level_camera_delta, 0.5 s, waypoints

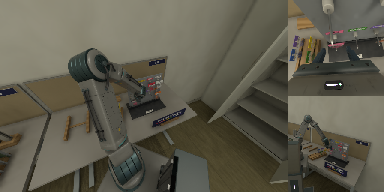R -72 586 595, -22 82 52, 93 1 37, 69. Base. Head -69 43. Camera 787, 0 68 73, 100 0 0

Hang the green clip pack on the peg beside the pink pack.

R480488486488538507500 B500500500 E501500
